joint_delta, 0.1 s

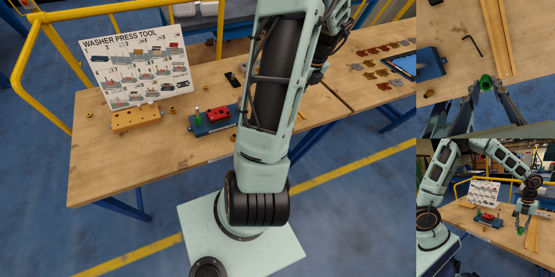R joints 20 31 -40 103 24 55 -70, 339 -376 118, 1 -1 -100, 0 -100 1, 31. Torso joints 383. Base. Camera -15 111 625, 50 -18 -85, -34 -94 0

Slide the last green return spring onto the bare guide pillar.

R454452473486461556548491
